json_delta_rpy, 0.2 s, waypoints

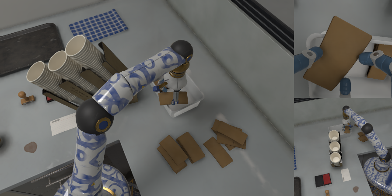R 561 -136 128, 1 3 -100, 91 41 2, 56, tips 0 -42 147, 26 20 145, -27 20 145. Base. Camera 114 -208 831, 48 20 -86, 35 -94 -3

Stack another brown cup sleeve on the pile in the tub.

{"arm": {"position": {"x": 55.8, "y": 39.8, "z": -1.2}, "rotation": {"roll": -0.2, "pitch": -2.0, "yaw": 13.5}, "grip": 0.29, "thumb": {"thumb_x": 0.0, "thumb_y": 10.9, "thumb_z": -2.5}, "index": {"index_x": -4.2, "index_y": -7.1, "index_z": -2.1}, "middle": {"middle_x": 3.9, "middle_y": -7.1, "middle_z": -1.8}}}
